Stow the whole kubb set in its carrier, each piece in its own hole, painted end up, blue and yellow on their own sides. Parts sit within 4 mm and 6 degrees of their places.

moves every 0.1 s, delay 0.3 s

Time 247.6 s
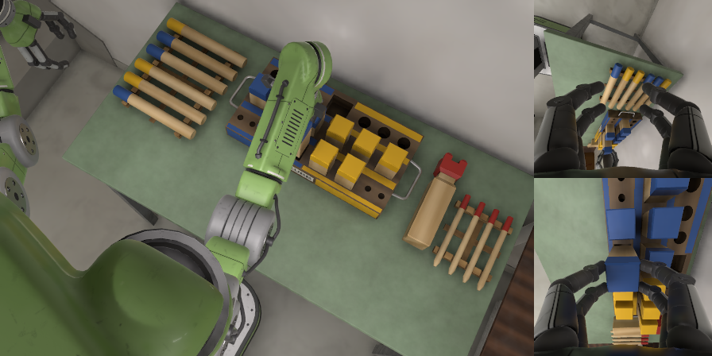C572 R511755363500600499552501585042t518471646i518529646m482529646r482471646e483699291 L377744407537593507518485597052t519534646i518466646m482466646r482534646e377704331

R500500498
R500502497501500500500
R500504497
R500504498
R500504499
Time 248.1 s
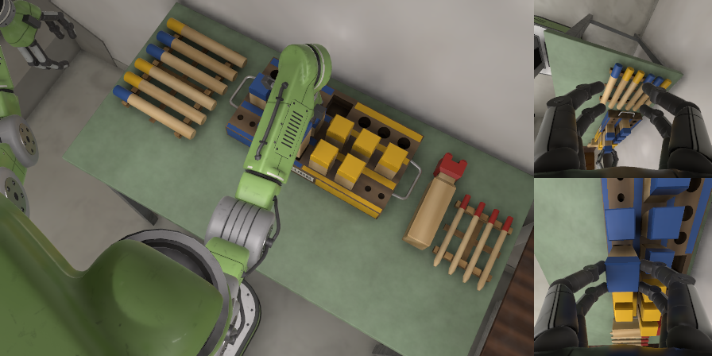C572 R511756363500600500553500585042t518471646i518529646m482529646r482471646e483699291 L377744407537593507518486597052t519534646i518466646m482466646r482534646e377704331

R500505499
R500506498
R500506498
R500507499
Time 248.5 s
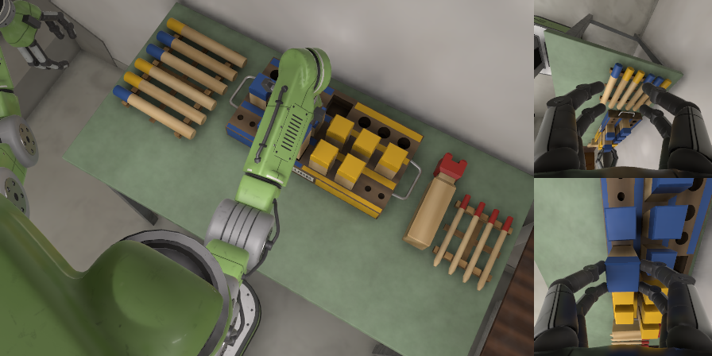C572 R511758363500600501553500585042t518471646i518529646m482529646r482471646e483700290 L377744407537593507518486597052t519534646i518466646m482466646r482534646e377704331

R500509499
R500511499
R500512499
R500512499
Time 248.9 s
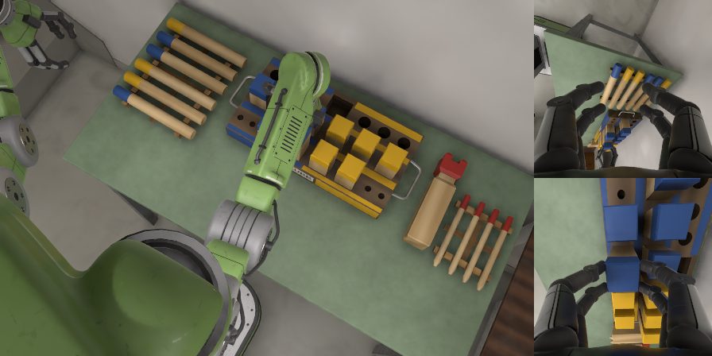C572 R511761362500600500553500585042t518471646i518529646m482529646r482471646e483702290 L377744407537593507518486597052t519534646i518466646m482466646r482534646e377704331

R500511498
R500508498
R500505499
hold
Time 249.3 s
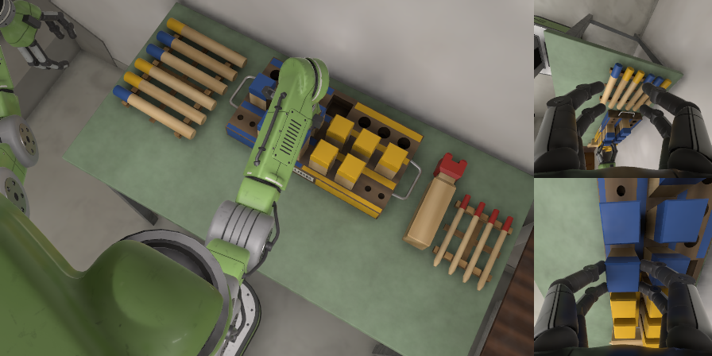C572 R511766363500600500553500585042t518471646i518529646m482529646r482471646e483703290 L377744407537593507518486597052t519534646i518466646m482466646r482534646e377704331

R500500498
hold
hold
Rt500511497i500483496m500483496r500517496
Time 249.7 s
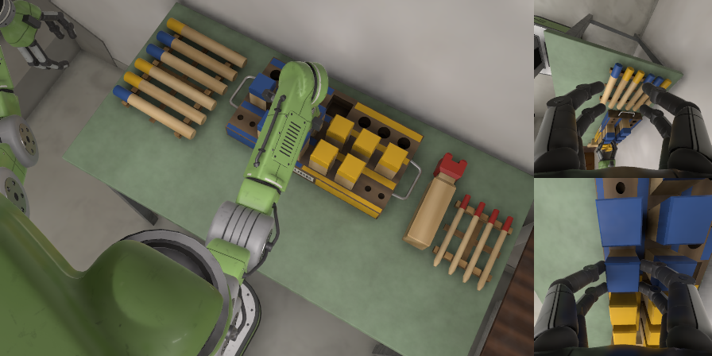C572 R511769363500600501553500585042t518471646i518529646m482529646r482471646e483703290 L377744407537593507518486597052t519534646i518466646m482466646r482534646e377704331

Rt500499500i500499500m500499500r500501500
Ri500501500m500501500r500499500
Rt500499500i500501500m500501500r500499500
Rt500499500i500501500m500501500r500499500
Rt500498500i500502500m500502500r500498500
Rt500498500r500498500
hold
R500494499i500501500m500501500
R500484499t500499500i500501500m500501500r500499500
R501473497
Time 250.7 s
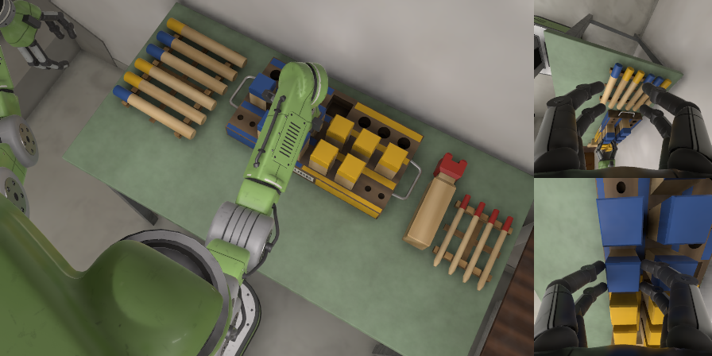C572 R511769362500600501553500585050t518467646i518533646m482533646r482467646e483704290 L377744407537593507518486597052t519534646i518466646m482466647r482534646e377704331

R503464495501500501500i500501500m500501500
R511461486501501504500
R521463472502502509500e510490487
R530470459503504513500e513494480
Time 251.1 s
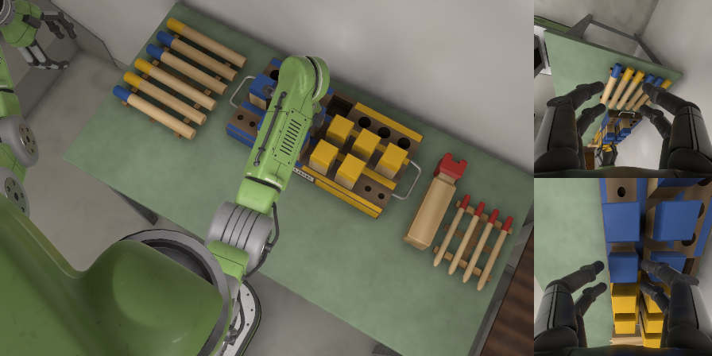C572 R511759362500600502552499585051t518466646i518534646m482533646r482466646e483701289 L377744407537593507518486597052t519534646i518466646m482466647r482534646e377704331

R535479450504505515500e514493477
R537485446505505515500
R535488445506505514500
R531490448507505512500
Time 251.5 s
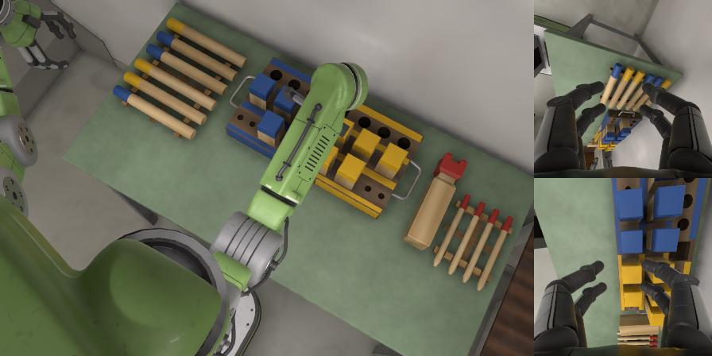C572 R520747350487599506556502583052t518466646i518534646m482534646r482466646e486698284 L377744407537593507518486597052t519534646i518466646m482466646r482534646e377704331

R526492453507504510500
R521494459506504508500
R517495467504503506500e507487489
R511496477503502504500e505487493
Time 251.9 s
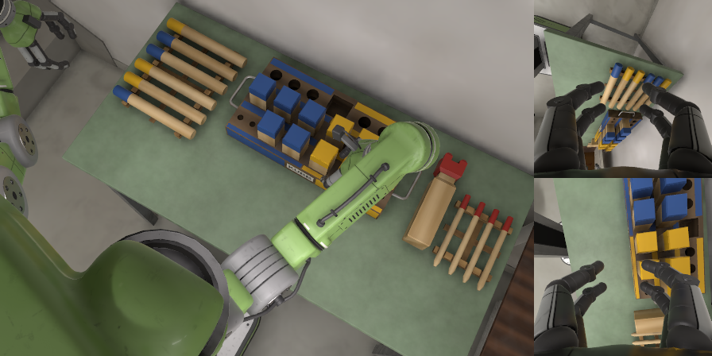C572 R534742327468593519561505579052t518466646i518534646m482534646r482466646e491694271 L377744407537593507518486597052t519534646i518466646m482466646r482534646e377703331

R505498489501501502500
hold
hold
hold
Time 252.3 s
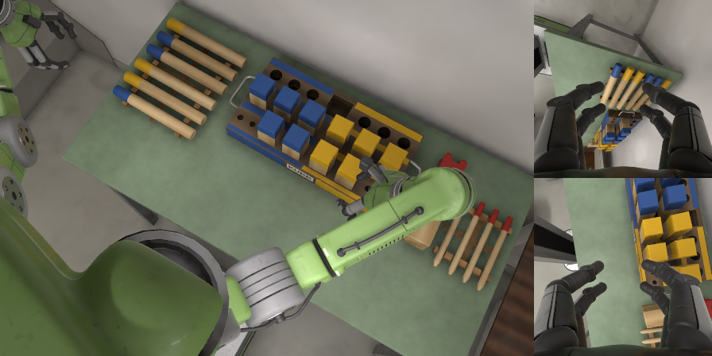C572 R539740317463590524563505577052t518466646i518534646m482534646r482466646e493690268 L377744407537593507518486597052t519534646i518466646m482466646r482534646e377703331

R499499499 B501497500
B505487500
B511472501
B517459501
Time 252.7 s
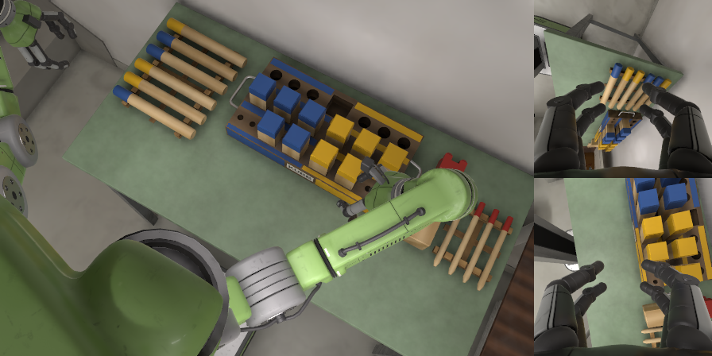C572 R539740317463590524563506577052t518466646i518534646m482534646r482466646e494690268 L378744407537593507518486597052t519534646i518466646m482466646r482534646e377703331

B520450501
B522446500
B521447500
B519454500
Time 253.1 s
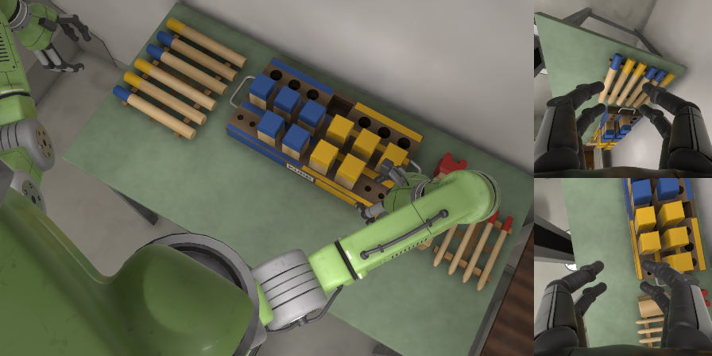C572 R551739315464590524563505577052t518466646i518534646m482534646r482466646e504690267 L389744405537593507517485597052t519534646i518466646m482466646r482534646e388703329

B514464501
B509478501
hold
hold
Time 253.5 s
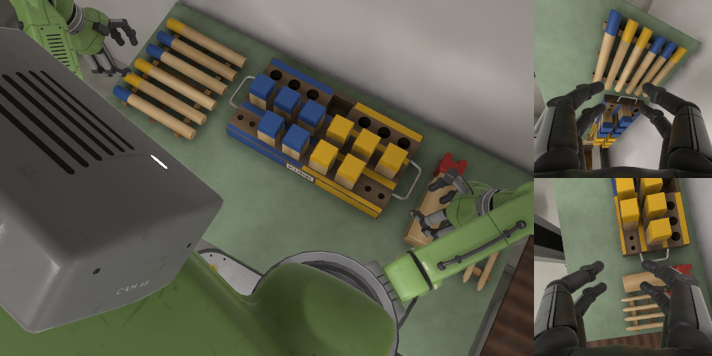C572 R577741312462589524563506577052t518466646i518534646m482534646r482466646e527690264 L415743401536593507518486597052t519534646i518466646m482466646r482534646e411703326

hold
hold
hold
hold
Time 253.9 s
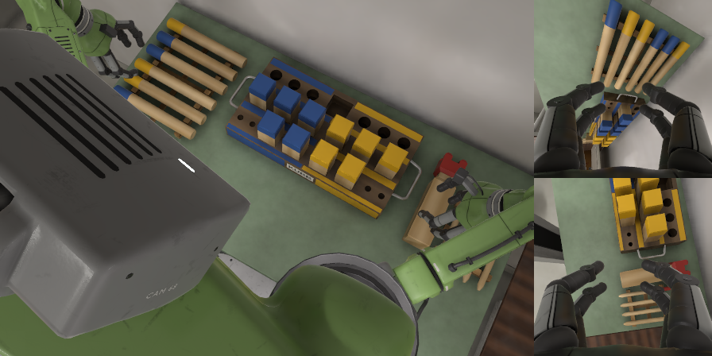C572 R578740312463590524563505578052t518466646i518534646m482534646r482466646e532690263 L416744401537593507517485597052t519534646i518466646m482466646r482534646e416703325

hold
hold
hold
hold
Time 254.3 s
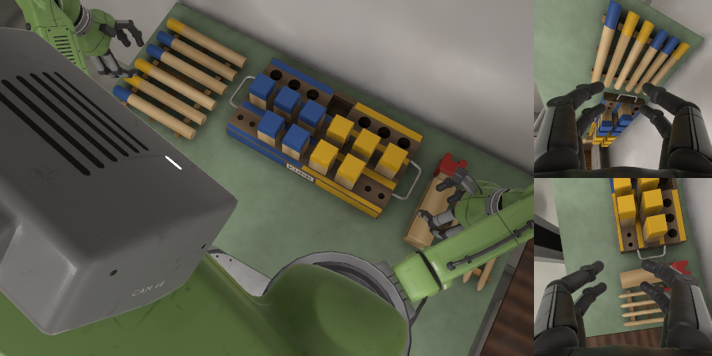C572 R579740312463590524563506578052t518466646i518534646m482534646r482466646e533690263 L417744401536593507517486597052t519534646i518466646m482466647r482534646e416703325

hold
R500502499 L500502499
R501508499e501508500 L501507499e500508501
R501516499e500516500 L501515499e500516501
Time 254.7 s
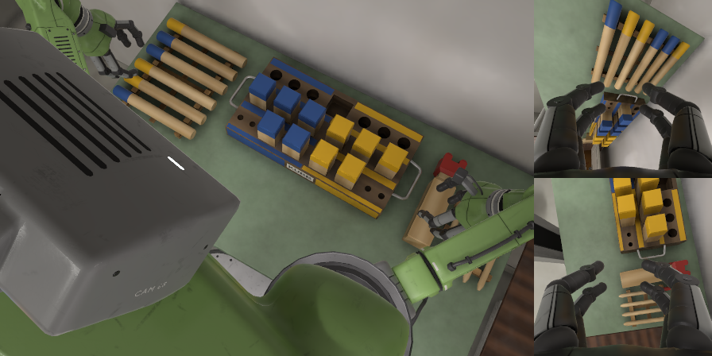C572 R578740312463590524563506578052t518466646i518534646m482534646r482466646e533690263 L416744401537593507517486597052t519534646i518466646m482466646r482534646e416703325

R500522499e500522500 L500522499e500521500
R499525499e500524500 L499525499e500523500
R499524499e500524500 L499525499e500524500
R499523499e500524500 L499523499e500524500
